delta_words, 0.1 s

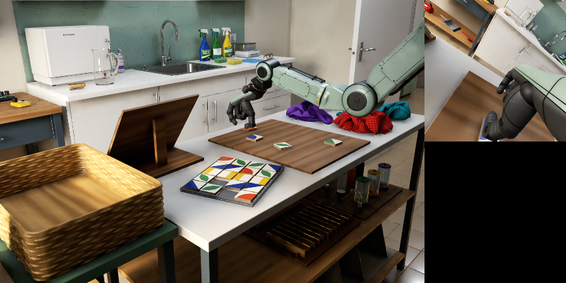R 103 430 1425, 1 100 0, -60 1 80, 30, tips 21 22 130, 22 91 132, 8 52 90, -13 49 79. Base. Camera 488, -1 32 95, 100 2 0

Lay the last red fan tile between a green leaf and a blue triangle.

R right 16 away 48 tipaway 0t500500500i500500500m500500500r500500500 B500500500
